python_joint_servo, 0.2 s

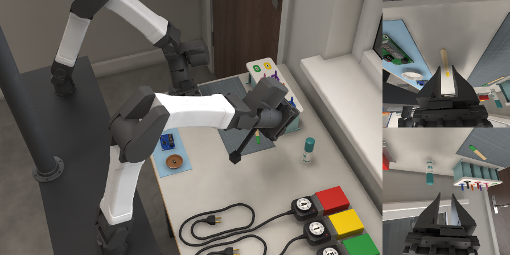R joints 9 18 101 11 80 2, 552 -188 154, 72 30 -63, -26 95 15, 27. L joints 25 27 110 32 65 -65, 393 109 12, -1 -45 -89, 100 -3 0, 27. Camera 79 -955 1171, 20 63 -75, 94 -35 -5
right.servo_j([0.158, 0.319, 1.759, 0.187, 1.388, 0.043])
right.gripper.move(0.027)
left.servo_j([0.429, 0.471, 1.915, 0.554, 1.141, -1.126])
left.gripper.move(0.027)

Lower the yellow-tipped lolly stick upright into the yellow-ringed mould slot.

left.servo_j([0.441, 0.471, 1.888, 0.602, 1.161, -1.115])
